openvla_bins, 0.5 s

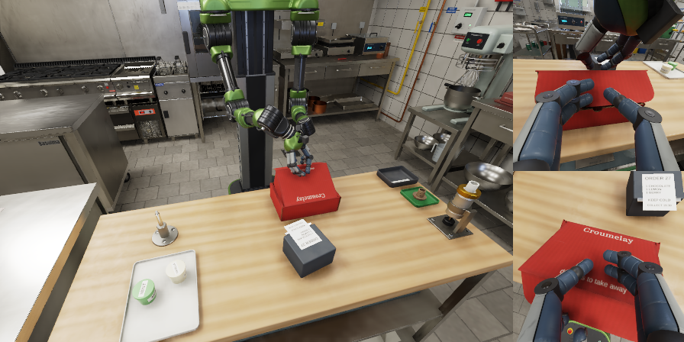R 180 1 888, 33 94 9, -84 33 -44, 14, tips 0 -16 145, 12 15 146, -12 15 146. L 173 -49 971, 2 72 -70, -100 2 -1, 13, tips 0 16 146, 12 -14 147, -12 -15 146. Base. Camera 672, -1 -81 -58

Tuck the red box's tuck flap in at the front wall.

126 128 129 128 128 128 28 128 128 128 128 128 128 128 127 128 130 146 127 120 128 129 26 128 128 128 128 128 128 128 128 128 128 128 128
